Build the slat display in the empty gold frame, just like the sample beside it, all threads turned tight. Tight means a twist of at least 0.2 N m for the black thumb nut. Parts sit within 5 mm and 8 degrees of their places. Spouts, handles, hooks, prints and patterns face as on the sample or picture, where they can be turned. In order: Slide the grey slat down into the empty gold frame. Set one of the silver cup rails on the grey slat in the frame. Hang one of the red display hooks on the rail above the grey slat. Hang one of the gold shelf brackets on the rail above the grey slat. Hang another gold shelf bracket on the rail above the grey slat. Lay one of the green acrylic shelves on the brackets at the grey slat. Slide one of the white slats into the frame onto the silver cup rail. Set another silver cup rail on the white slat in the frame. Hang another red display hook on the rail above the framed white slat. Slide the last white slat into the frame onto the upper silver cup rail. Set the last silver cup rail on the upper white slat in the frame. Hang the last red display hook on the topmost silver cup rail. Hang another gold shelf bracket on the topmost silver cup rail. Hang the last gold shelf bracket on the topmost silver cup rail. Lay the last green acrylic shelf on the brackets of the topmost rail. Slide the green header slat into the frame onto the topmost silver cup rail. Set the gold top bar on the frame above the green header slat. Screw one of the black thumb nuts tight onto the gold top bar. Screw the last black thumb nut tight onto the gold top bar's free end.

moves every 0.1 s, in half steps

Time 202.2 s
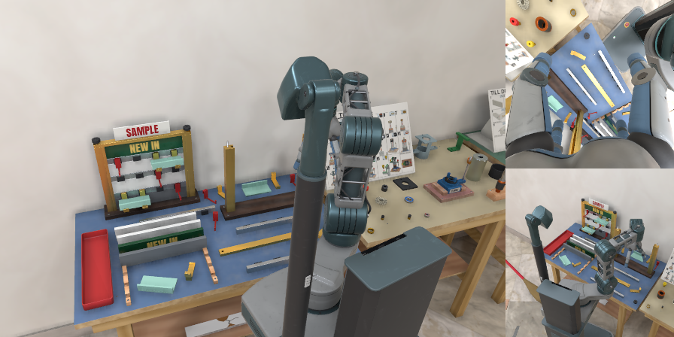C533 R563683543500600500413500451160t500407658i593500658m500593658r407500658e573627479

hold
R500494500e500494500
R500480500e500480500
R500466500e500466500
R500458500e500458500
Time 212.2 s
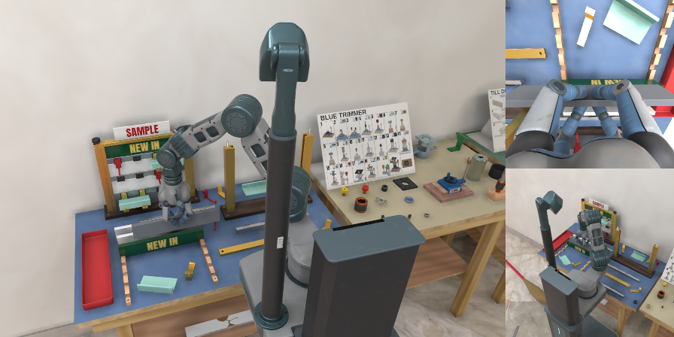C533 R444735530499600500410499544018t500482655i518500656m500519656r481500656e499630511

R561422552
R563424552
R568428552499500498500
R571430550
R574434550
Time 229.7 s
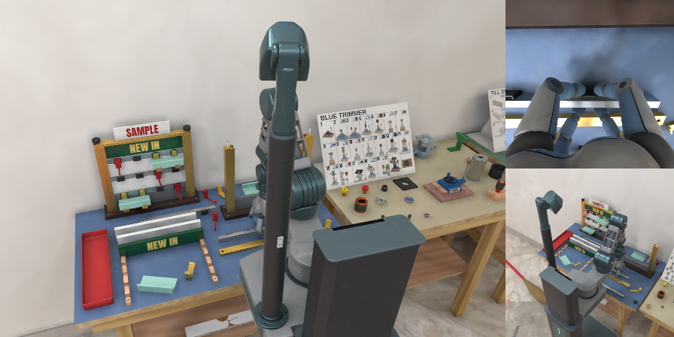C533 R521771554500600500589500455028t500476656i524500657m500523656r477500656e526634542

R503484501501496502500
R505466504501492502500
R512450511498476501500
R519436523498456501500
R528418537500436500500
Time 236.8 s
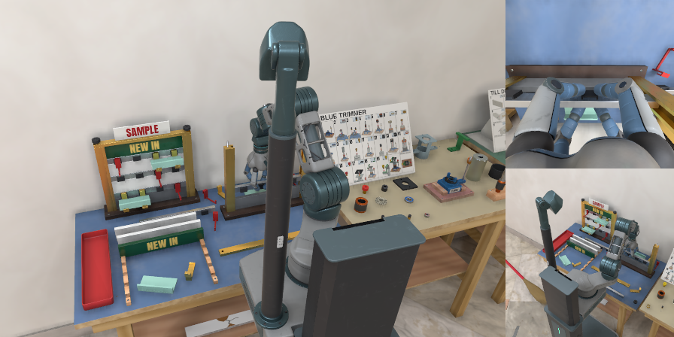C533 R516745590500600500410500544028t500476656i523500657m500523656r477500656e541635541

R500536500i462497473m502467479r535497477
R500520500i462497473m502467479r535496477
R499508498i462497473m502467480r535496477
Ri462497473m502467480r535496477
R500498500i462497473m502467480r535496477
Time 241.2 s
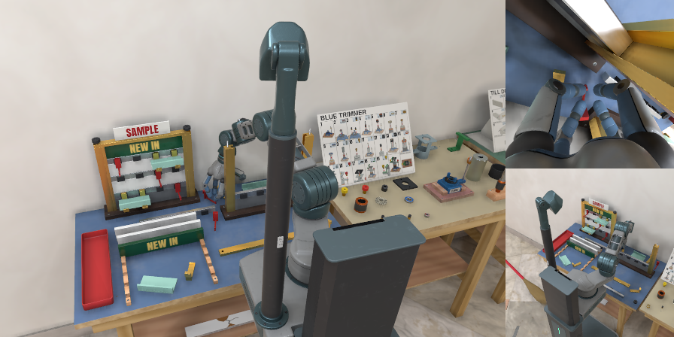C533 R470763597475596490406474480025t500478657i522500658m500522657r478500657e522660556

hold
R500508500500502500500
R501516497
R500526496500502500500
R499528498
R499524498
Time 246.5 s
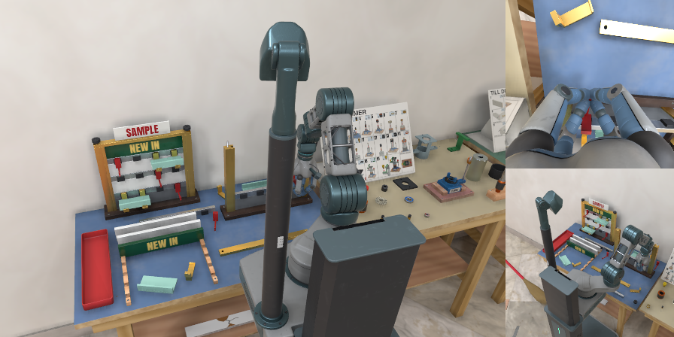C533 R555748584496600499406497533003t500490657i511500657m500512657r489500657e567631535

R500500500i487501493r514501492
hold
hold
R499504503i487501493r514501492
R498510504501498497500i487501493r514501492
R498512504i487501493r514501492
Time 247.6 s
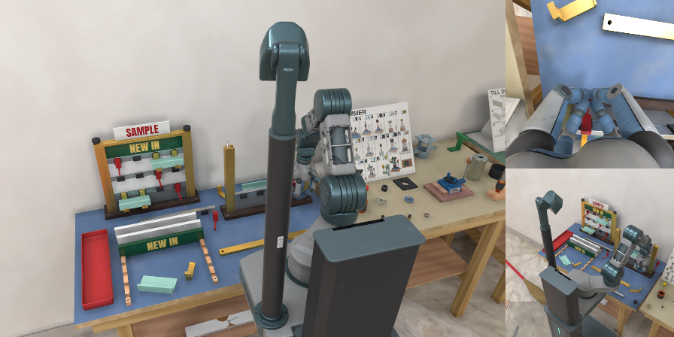C533 R555753584497600501405497532003t500490657i511500657m500512657r489500657e566633537

R502514499507500503500i487501493r514501492
R502512499507500503500i487501493r514501492
R499510498508500502500i487501493r514501492
R499508498507500503500i487501493r514501492
R500506500i487501493r514501492
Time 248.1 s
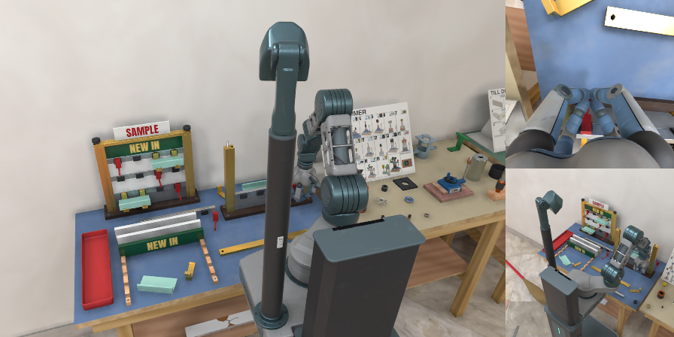C533 R555755584495600507406493532003t500490657i511500657m500512657r489500657e567633537

Ri487501493r514501492
Ri487502493r514501492
Ri487502493r514502492
Rt500505498i490501495m500490495r510501495
Rt500502499i497500498m500496498r504500498
Rt500499500i501500500m500501500r499500500
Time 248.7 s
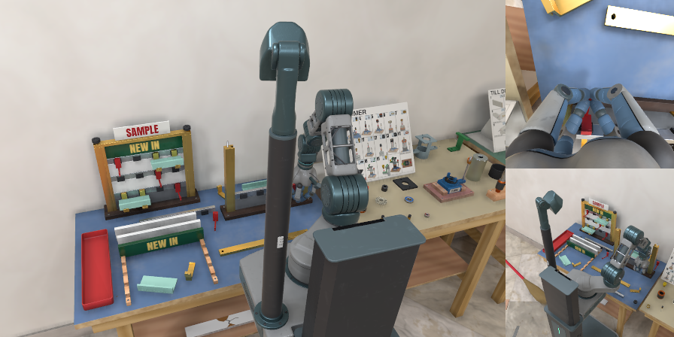C533 R555756584494600507406492532004t500489657i511500657m500512657r488500657e567633537

Rt500497500i503500500m500503500r497500500
Rt500495500i505500500m500505500r495500500
Rt500492500i507500500m500507500r493500500
Rt500494500m500505500
Rm500502500
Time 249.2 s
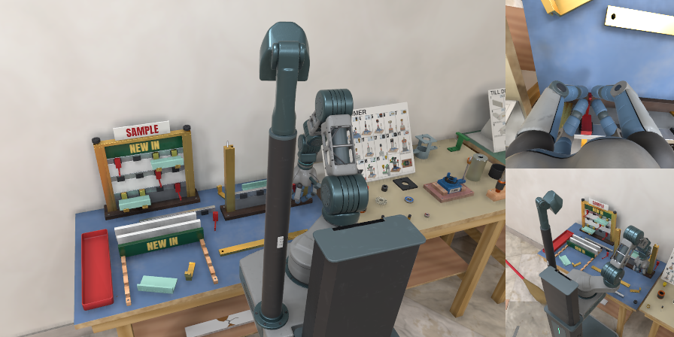C533 R555756584494600507406492532019t500482657i518500657m500519657r482500657e567633537

Ri501500500
hold
hold
R500486496
R497468492
R482446486502504499500
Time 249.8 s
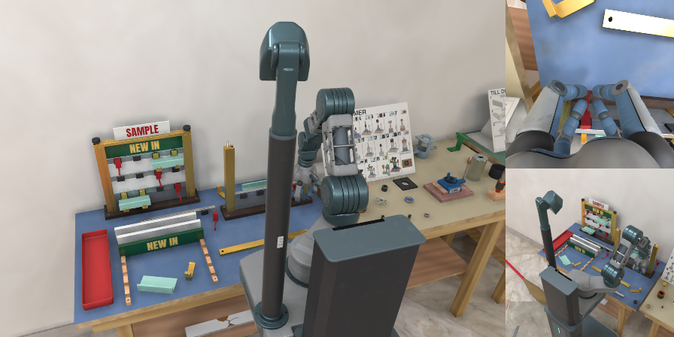C533 R555751583494600507406492533020t500481657i520500657m500519657r480500657e567631534

R460432485502508499500t500493500i506500500m500507500r494500500e490468450
R437432502499508498500t500486500i513500500m500514500r487500500e479478463
R429442523499508498500
R428464555500506500500
R435486576500506500500
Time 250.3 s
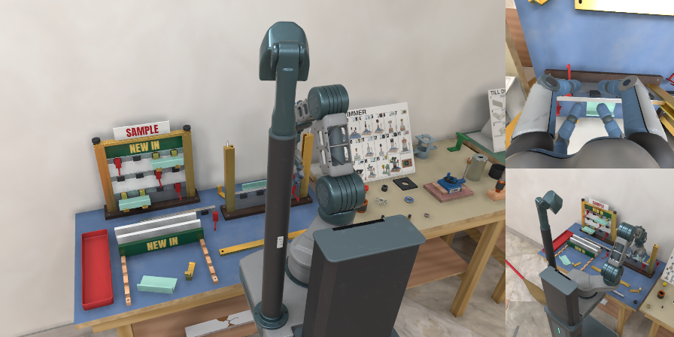C533 R540737587496600508408493538045t500467657i531500657m500532657r469500657e560627529

R454506593500508500500
R470522599500508500500
R488540597500508500500
R502554593502508499500
R509562586503506501500
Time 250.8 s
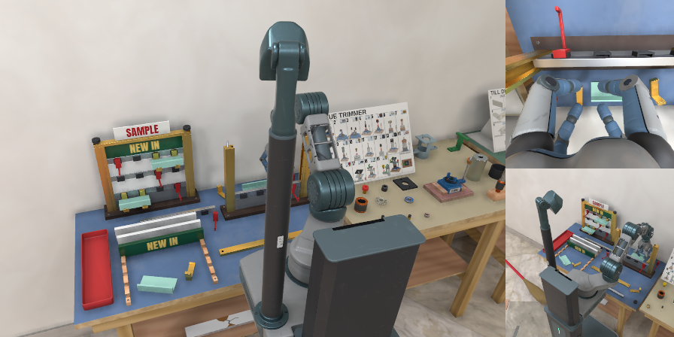C533 R533746615497600507411494546047t500467657i532500657m500533657r467500658e551641549

R512562580503506501500
R513554565
R510544550504504500500
R509530532
R507518519
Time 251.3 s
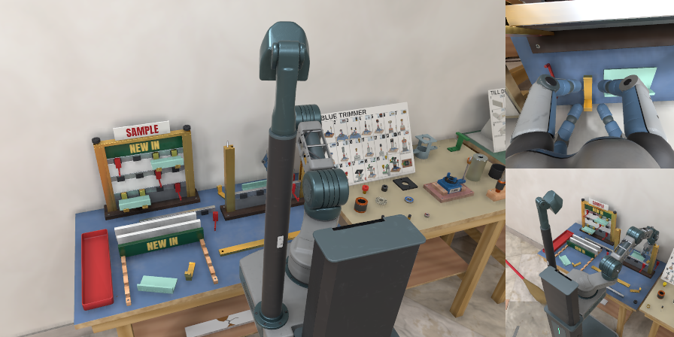C533 R535758628497600509413493549047t500467657i532500657m500533657r467500658e549657560

R504508510
R500502504
hold
hold
hold
R500510500
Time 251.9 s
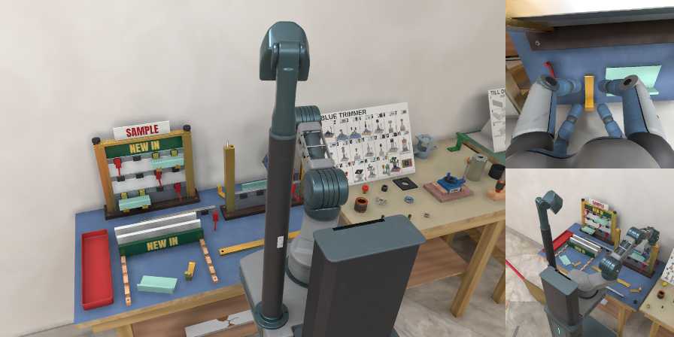C533 R536758629497600509413493549047t500467657i532500657m500533657r467500658e549658561

R500522500
R501534502
R499538503
R498538501
R500534500
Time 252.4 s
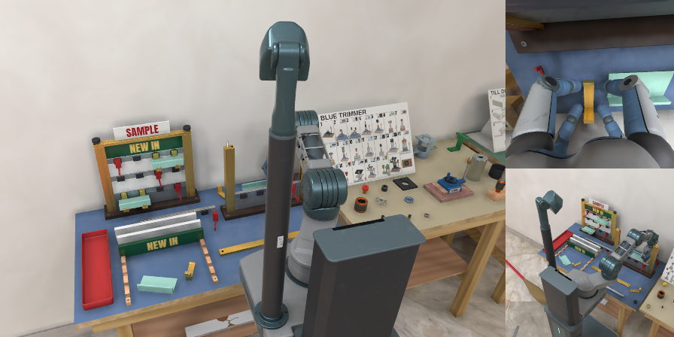C533 R535767630497600509413493549047t500467657i532500657m500533657r467500658e549664563

R503526501500500500500
R503518501
hold
hold
Rt500505500i495500500m500495500r506500500
Rt500511500i489500500m500489500r512500500
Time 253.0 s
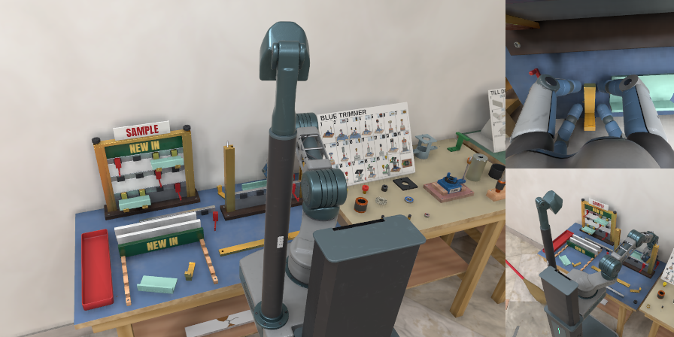C533 R536770630497600509413493549046t500467657i532500657m500533657r468500658e549666564

Ri489500500m500489500r512500500
Rt500510500i490500500m500490500r505500500
Rt500498500i501500500m500495500r505500500
Rt500501499i497500499m500499500r502500499
Rt500507496i488500494m500492496r511500495
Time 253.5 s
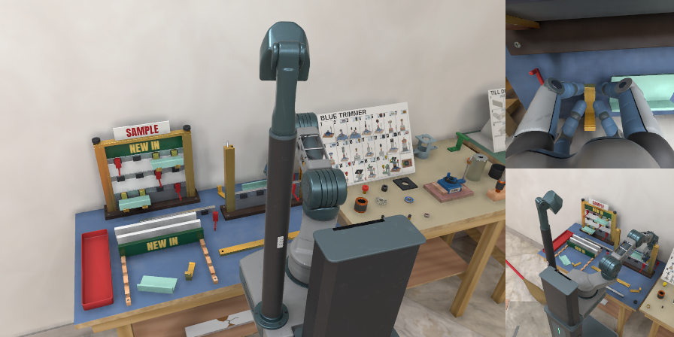C533 R536770630497600509413493549028t500475658i526500658m500521657r478500658e549666564

R499504498t500515493i479500490m500484491r518500490
Rt500518492i474500487m500479488r523500488
R499502498t500516493r522500488
hold
Rt500513494
hold
R499500498
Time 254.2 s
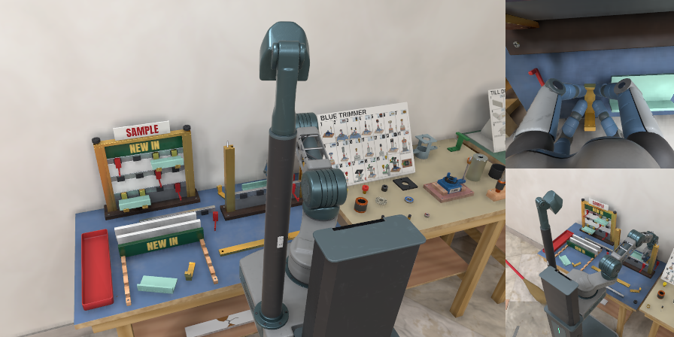C533 R536770630497600509413493549022t500479656i522500657m500520656r481500656e548666564

R499486498
R500468496t500511495i481500490m500483491r518500490
R503436486t500508497i484500493m500486493r515500493
R505414473
R498408456497498499500t500509496i483500492m500485492r516500492
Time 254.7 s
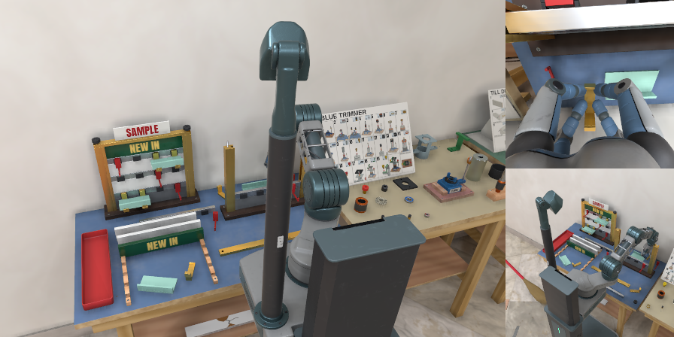C533 R536756626497600509413493548022t500478656i523500657m500520656r481500657e550656560

R487416437t500511495i480500490m500483491r519500491
R476430423497498499500t500513493i478500488m500481489r521500488e505428440
R466444412497498499500i477500487m500479488
R462458406r522500487
R460468402497498499500r522500488
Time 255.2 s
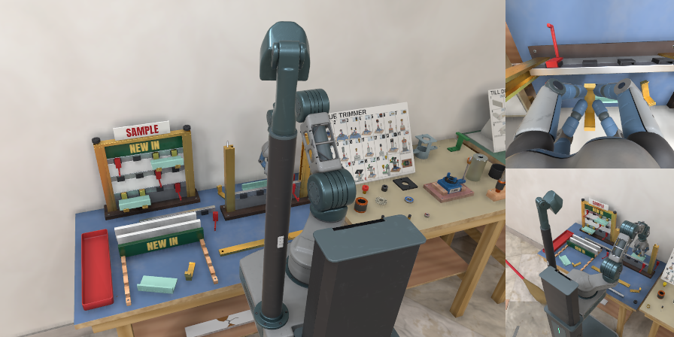C533 R528741604498600508412494547021t500480655i522500657m500520656r481500657e550637544

R462478399494498499500
R467488398494498499500
R472506402494496499500
R477526411494496499500
R487542435
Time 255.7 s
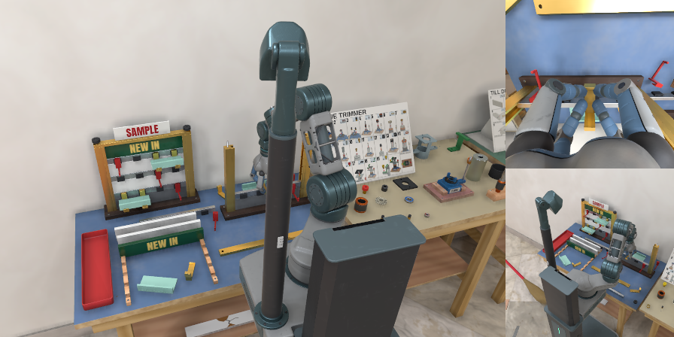C533 R521741581499600505411497545021t500480655i522500657m500520656r481500657e548628530

R495550463496498500500
R499540484
R501524494
R501510497t500509496i481500491m500483491r518500490
R500504500t500507497i485500493m500486493r515500492
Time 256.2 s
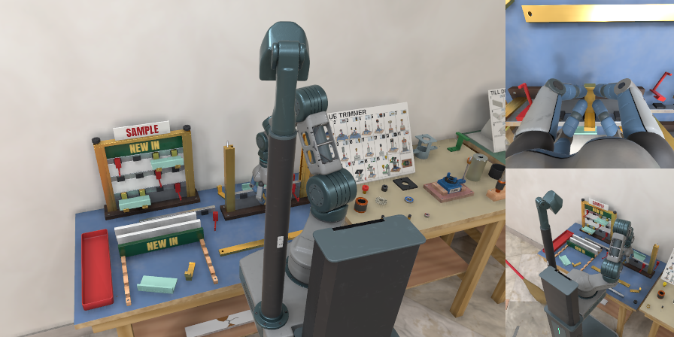C533 R521749575499600503410497544021t500480655i522500657m500520656r481500657e546630532

R500502500
hold
Ri484500492
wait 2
R499504503499500498500
R499508506498500497500
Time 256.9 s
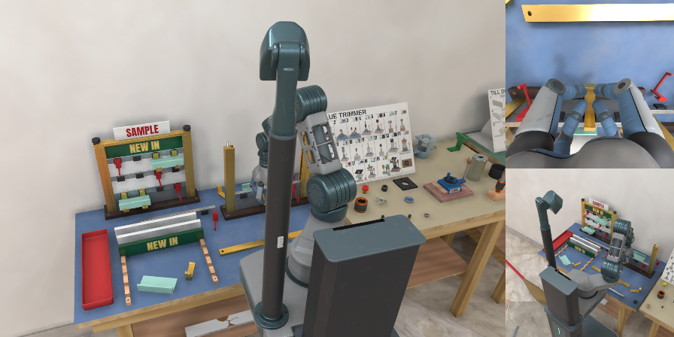C533 R521750575499600503410498544021t500480656i522500657m500520656r481500657e545630533

R497508507
R498506504
R500508500
R500510500
R500510500503500501500
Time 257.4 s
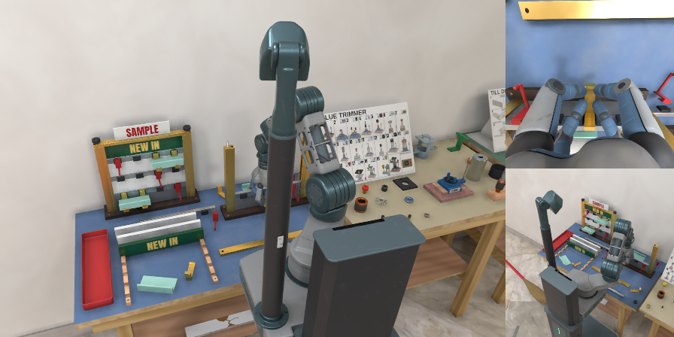C533 R520753576500600502410499544021t500480656i522500657m500520656r481500657e544632535

R500510500504500502500
R501510497504500502500
R500512500506500501500
R500510500
R502508499503500501500
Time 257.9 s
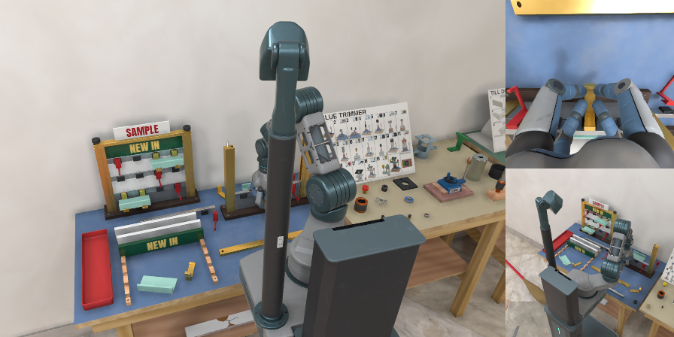C533 R520755576499600506410496544021t500480656i522500657m500520656r481500657e543632535

R502506499
hold
R499502498500500500500t500508496i483500492m500485492r516500492
Rt500510495i481500490m500483491r518500490
Rt500512494i479500488m500481489r521500488
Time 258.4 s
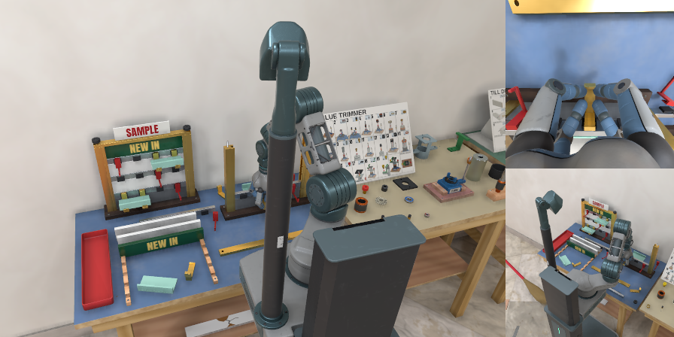C533 R520756576498600507410495544021t500480655i521500657m500520656r481500657e543632535

Ri478500488m500479488
Rr522500488
Rm500480489
Rt500507496i486500492m500486492r515500491
Rt500496500i500500498m500500498r500500497
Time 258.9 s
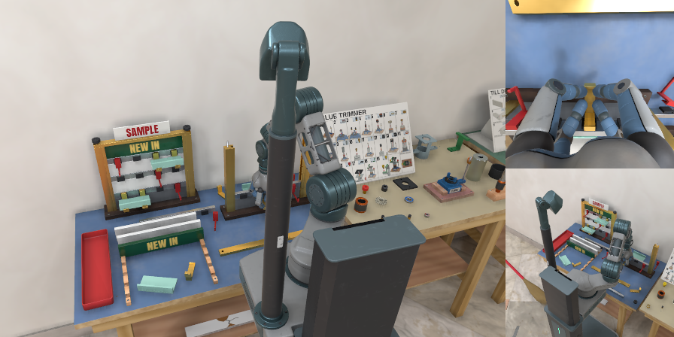C533 R520756576498600507410495544020t500480655i520500656m500520656r481500656e543632535

Rt500488502i511500501m500511501r488500500
Rt500487503i513500502m500513502r486500502
Rt500487503i513500503m500513503r486500503
Ri509500502m500507501r493500501
Rt500498500i502500500m500502500r498500500
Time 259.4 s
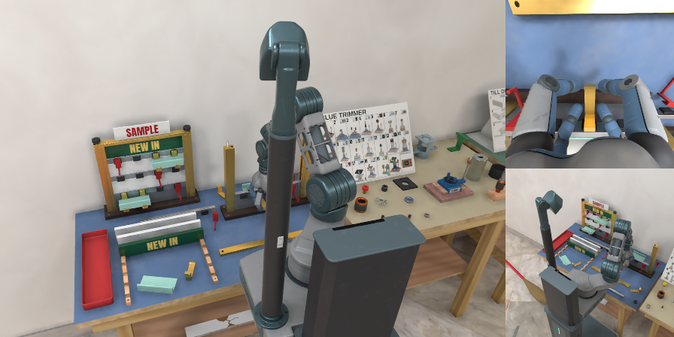C533 R520756576499600507410496544049t500465658i535500658m500533658r467500657e543632535

Rt500501500
Ri498500500
hold
Rt500501500i499500500
hold
R500498500
R502486499
R502472499500498500500
R495450510501494502500
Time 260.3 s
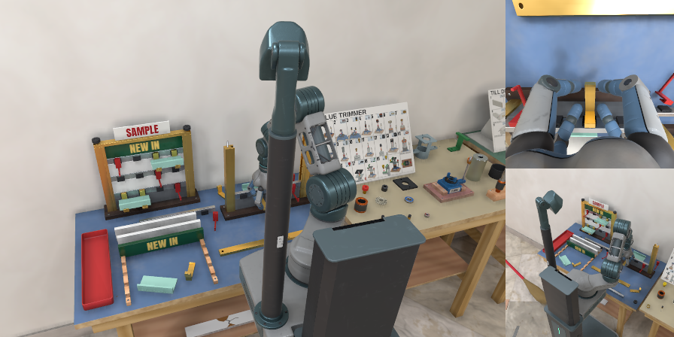C533 R520753576498600507410496543046t500467658i532500657m500533657r467500657e544631533

R485434528499490503500
R477424545499486503500
R468422555498482504500
R462426564498482504500
R459436570499482503500
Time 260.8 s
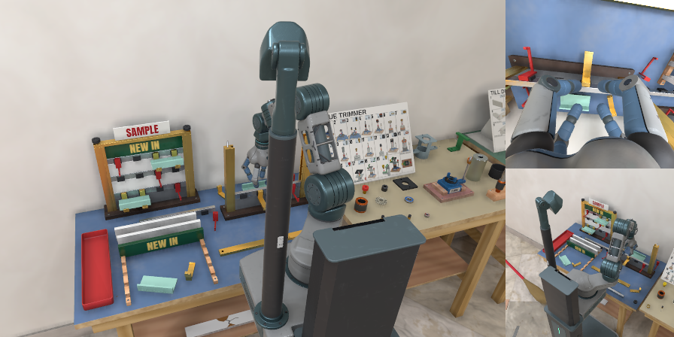C533 R514734588494600506405493531046t500467658i532500657m500533657r467500657e546628532

R448462575499482503500
R439490576499484503500
R430514570500482504500
R427528557500480504500
R431550536502482503500
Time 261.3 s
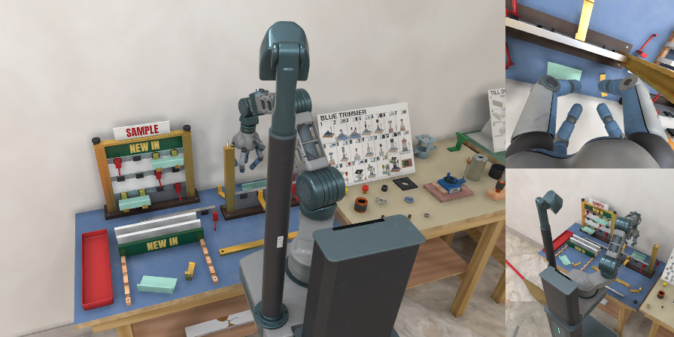C533 R499731605491600504402491517046t500467658i532500657m500533657r467500657e535639545

R436574514502486503500
R445586499502492503500e464548522
R456586490502496503500e472544515
R465576486
R474562488503498501500
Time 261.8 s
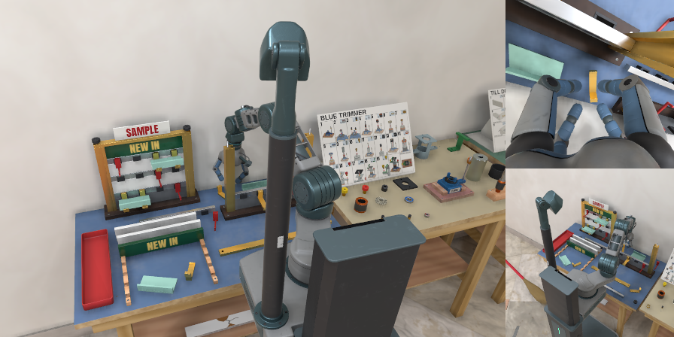C533 R484752607489599503401489507046t500467658i532500657m500533657r467500657e525651552

R482540490
R491524494
R496512498
hold
R500500500
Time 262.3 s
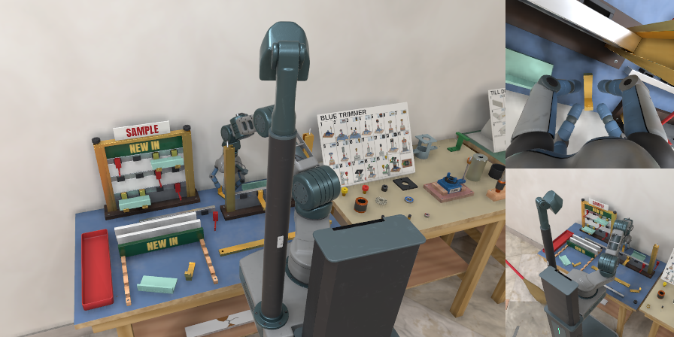C533 R481758605489599504401489506046t500467658i532500657m500533657r467500657e522654553

hold
hold
hold
R500510500
R502522499
R502534499
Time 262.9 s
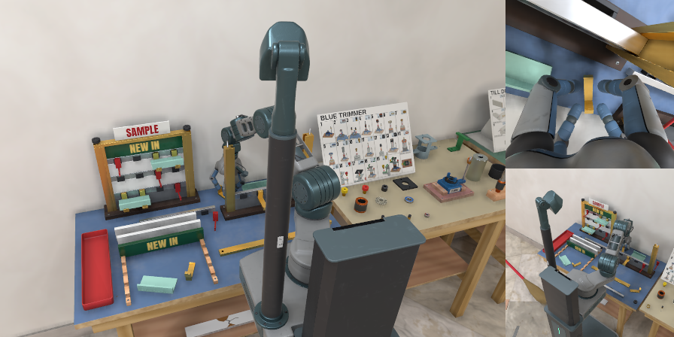C533 R481761605489599504401488506046t500467658i532500657m500533657r467500657e522655553

R502540499500502500500
R500538500
R500534500
R500526500
R500516500
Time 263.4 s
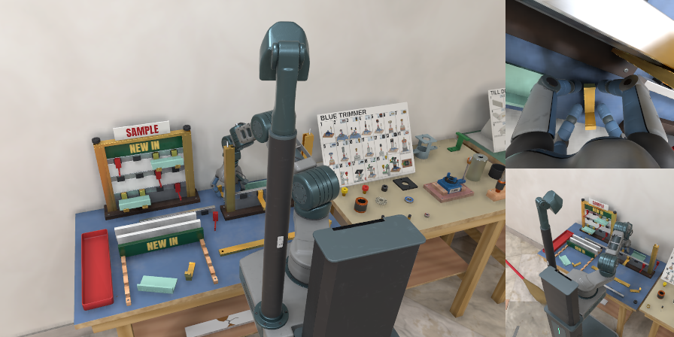C533 R482770605489599504401489507046t500468657i532500657m500533657r467500657e520661555

hold
R500506500
Rt500506500i494500500m500494500r506500500
Rt500511500i488500500m500488500r512500500
Rt500511500i488500500
Rt500501500i497500499m500498499r502500499
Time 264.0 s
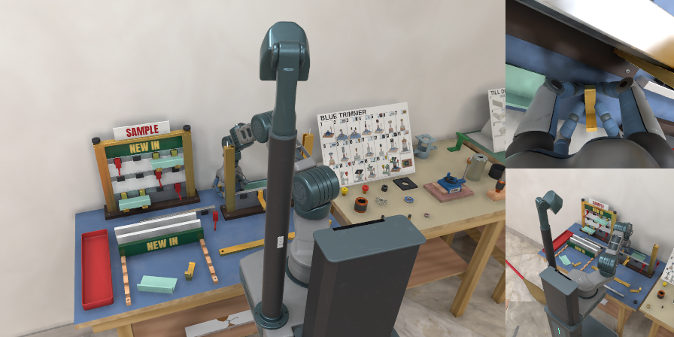C533 R482770605489599504401489507032t500475657i526500658m500526658r474500658e520661555

Rt500504497i490500495m500493496r507500496
Rt500510494i481500489m500486491r514500491
Rt500514493i477500487m500481489r520500489
Ri479500489m500484492r515500492
Rt500512494i480500490
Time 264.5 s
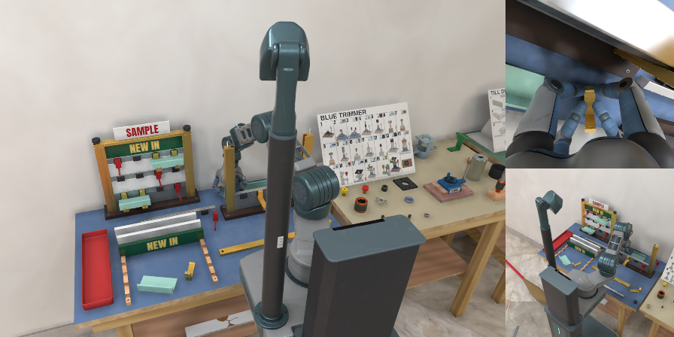C533 R482771605489599504401489507024t500477656i524500656m500520654r480500655e520661555

Rm500484492r516500492
hold
R499498498
R500488500
R506472501
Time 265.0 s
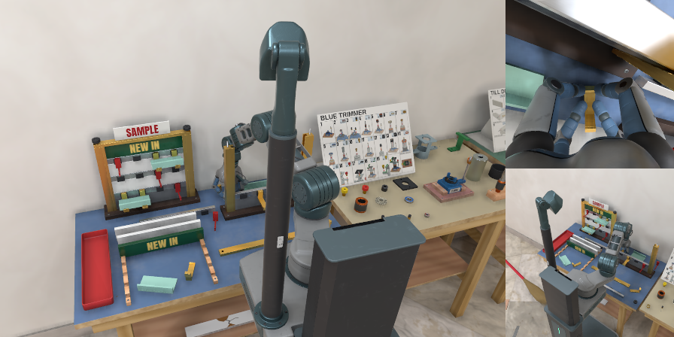C533 R481770605489599504401488507024t500477656i524500656m500520655r480500655e520660555

R526450507498504501500
R545434512497508499500
R562424513499512498500
R565422506499512498500
R570424499497514499500
